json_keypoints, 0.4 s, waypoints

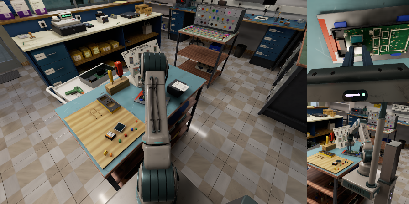R 541 -380 50, -1 -1 -100, -93 -38 1, 18. Base. Camera -18 93 705, 51 -49 -70, -69 -72 0
{"arm": {"points": [541.9, -379.5, 170.0, 558.4, -373.3, 49.8, 523.5, -387.5, 50.2]}, "base": [0.0, 0.0, 0.000]}

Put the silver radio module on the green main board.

{"arm": {"points": [533.3, -382.7, 178.2, 571.3, -367.9, 58.5, 497.6, -397.8, 57.8]}, "base": [0.1, 0.0, 0.000]}
